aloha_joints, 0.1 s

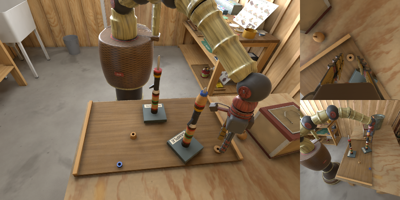R joints -43 66 4 48 3 58 -33, 628 581 75, 1 6 -100, 97 -25 0, 45. Torso joints 265. Camera 1018 332 622, -72 -10 -69, -18 98 4
[-0.758, 1.158, 0.072, 0.843, 0.044, 1.010, -0.579, 0.34, 0.265]

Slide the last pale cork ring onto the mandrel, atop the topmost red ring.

[-0.755, 1.161, 0.087, 0.854, 0.045, 0.982, -0.584, 0.34, 0.265]
